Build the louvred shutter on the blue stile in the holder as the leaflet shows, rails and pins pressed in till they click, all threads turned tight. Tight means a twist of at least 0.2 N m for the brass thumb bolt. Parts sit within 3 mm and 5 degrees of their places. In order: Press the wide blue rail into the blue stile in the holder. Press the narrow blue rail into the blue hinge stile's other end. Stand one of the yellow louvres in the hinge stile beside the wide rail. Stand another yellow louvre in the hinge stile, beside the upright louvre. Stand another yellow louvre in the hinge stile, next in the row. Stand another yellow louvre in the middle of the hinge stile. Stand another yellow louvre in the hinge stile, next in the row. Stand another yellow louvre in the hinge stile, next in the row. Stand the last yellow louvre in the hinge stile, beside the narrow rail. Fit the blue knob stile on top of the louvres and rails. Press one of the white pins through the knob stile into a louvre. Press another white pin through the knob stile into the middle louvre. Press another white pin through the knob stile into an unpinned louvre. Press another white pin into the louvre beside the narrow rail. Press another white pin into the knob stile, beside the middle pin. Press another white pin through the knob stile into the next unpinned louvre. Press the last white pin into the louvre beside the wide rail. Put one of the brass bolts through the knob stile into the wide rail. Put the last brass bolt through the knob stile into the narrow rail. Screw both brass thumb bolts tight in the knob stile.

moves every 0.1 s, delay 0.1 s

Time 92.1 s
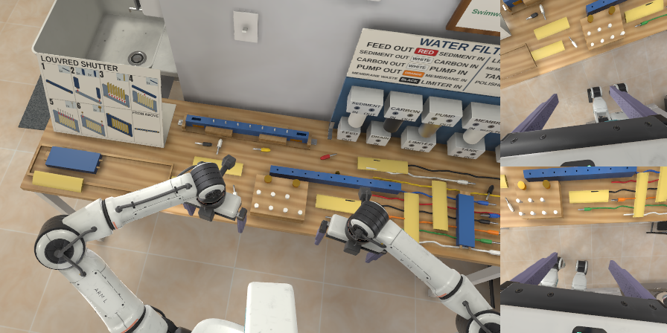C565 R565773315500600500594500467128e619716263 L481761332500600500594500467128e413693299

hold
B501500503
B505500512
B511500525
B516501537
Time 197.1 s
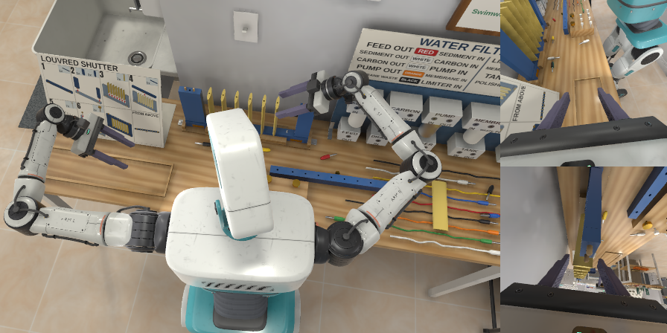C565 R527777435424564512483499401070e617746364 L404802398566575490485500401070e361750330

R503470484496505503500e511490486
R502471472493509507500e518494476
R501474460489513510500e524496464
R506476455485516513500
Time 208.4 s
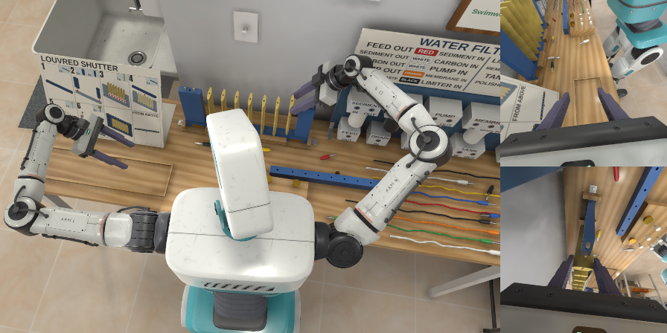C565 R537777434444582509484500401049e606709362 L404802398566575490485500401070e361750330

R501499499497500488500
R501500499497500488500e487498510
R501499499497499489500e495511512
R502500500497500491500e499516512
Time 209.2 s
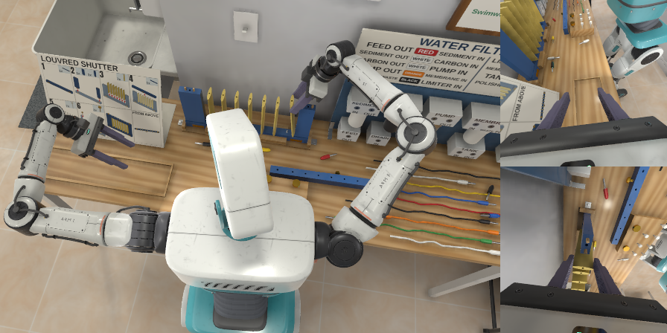C565 R538776433464593503484497401049e600710367 L404802398566575490485500401070e361750330

hold
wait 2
R501500500
R502501501
R503503501
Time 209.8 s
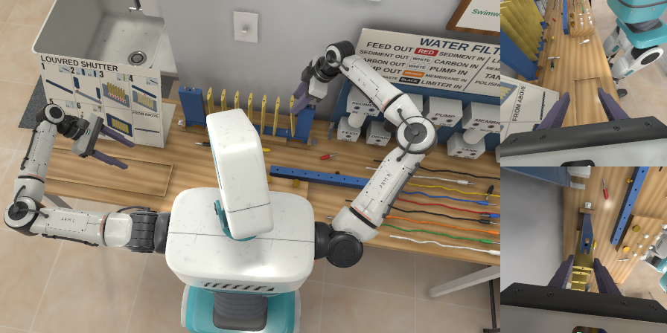C565 R538776433464593503484497401049e600710367 L404802398566575490485500401070e361750330

R502504501
R500505500
R500506500
R500506500
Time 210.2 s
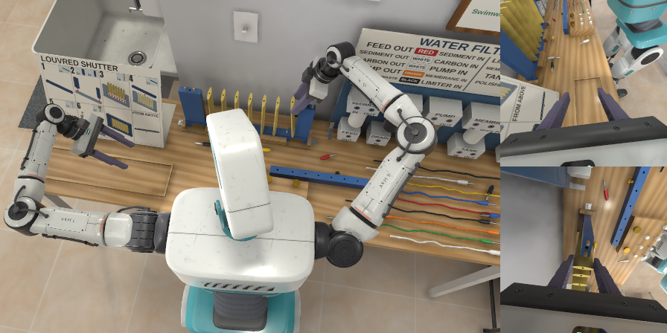C565 R538779434465594503484497401049e601711368 L404802398566575490485500401070e361750330

R500505500
R500505500
R500505500
R500504500
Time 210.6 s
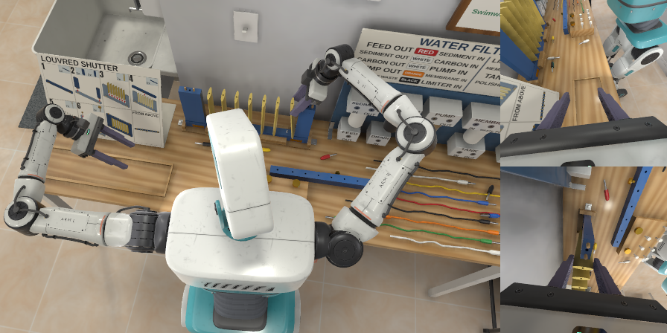C565 R538781434465594503484497401049e601712368 L404802398566575490485500401070e361750330

hold
hold
hold
R500500500500500500521
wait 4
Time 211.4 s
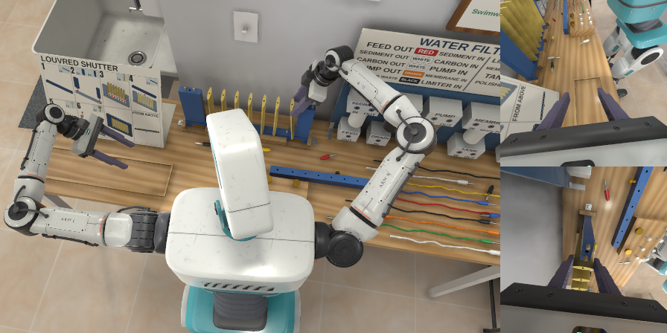C565 R538782434465594503484497401057e601712368 L404802398566575490485500401070e361750330

hold
hold
hold
hold
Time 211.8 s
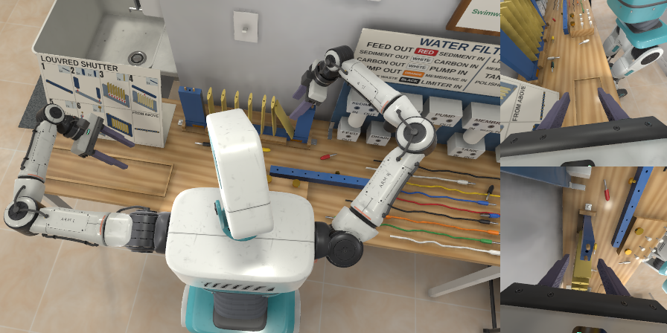C565 R538781434465594503484497401070e601712368 L404802398566575490485500401070e361750330

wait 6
R502500499 B500500502
R504500498500501500500 L498500498 B500500506
R505499498 L496500496500499500500 B500500511
R505499498500501500500e506503497 L494500495500498500500 B500500515
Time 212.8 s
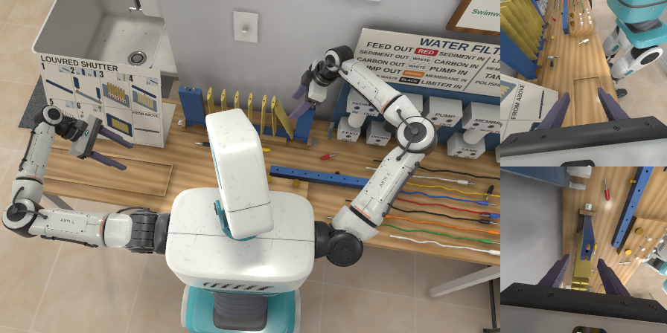C565 R537781434465594502486497401070e601712369 L400802395566575492489500401070e361747326

R508500497500502500500 L494500495 B500500517
R511501497500503500500 L496500495500499500500 B500500519
R513500497500503500500 L497500496500499500500e501486495 B500500520
R514500495500503500500 L498500497500499500500e500496498 B500500519
